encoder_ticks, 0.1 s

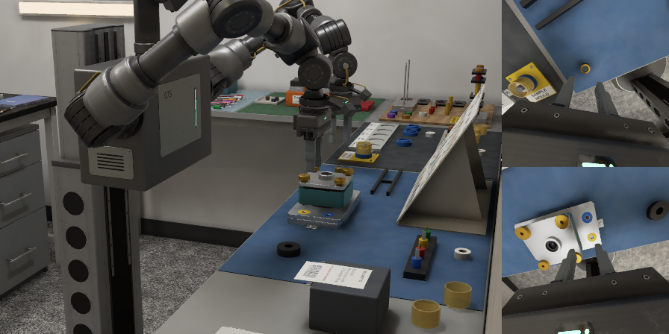R joints 131 0 -117 100 -56 35 12, 471 -14 135, 0 0 -100, -1 -100 0, 35. L joints 138 54 -133 123 -74 21 -66, 424 392 98, 0 0 -100, -62 -79 0, 38. Torso joints 576. Base. Camera 908 -1486 566, -36 89 -28, 93 37 0
3535,2045,716,3189,1413,2451,2183,35,3621,2658,536,3447,1203,2290,1296,38,576,0,0,2048

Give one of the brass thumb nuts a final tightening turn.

3562,2019,697,3208,1469,2459,1991,35,3620,2659,536,3447,1203,2288,1295,38,576,0,0,2048
